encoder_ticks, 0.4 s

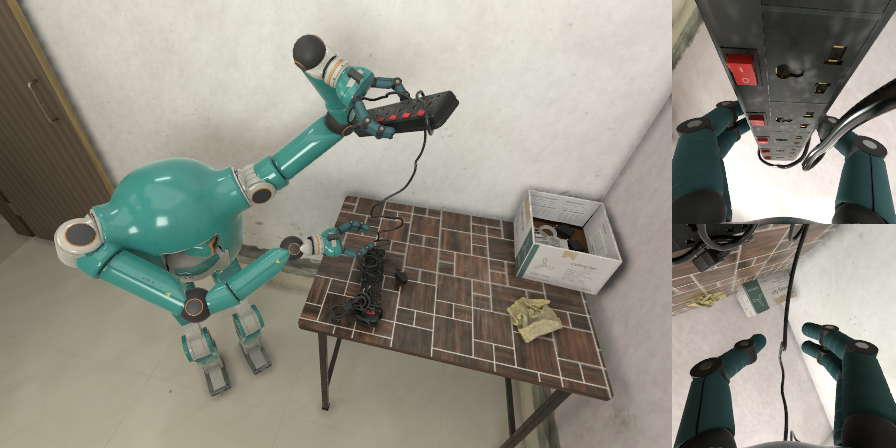R joints 91 -16 -62 72 6 -28 -29, 339 479 168, 22 97 -12, -91 25 33, 39, tips 0 -29 145, 12 27 146, -12 28 147. L joints 20 121 75 95 70 -108 -78, 425 471 610, 79 47 -40, -26 84 48, 62, tips 0 38 145, 12 -40 146, -12 -40 147. Torso joints 355. Camera 977 -9 972, -63 37 -68, 51 86 0
3088,1867,1348,2868,2119,1727,1714,39,0,-29,145,12,27,146,-12,28,147,2281,3422,2898,3126,2842,821,1166,62,0,38,145,12,-40,146,-12,-40,147,355

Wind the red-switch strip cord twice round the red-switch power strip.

3028,1783,1390,2746,1924,1833,1784,26,0,-22,145,12,21,146,-12,19,147,2281,3424,2899,3124,2842,820,1165,47,0,8,136,12,-15,141,-12,-15,142,355
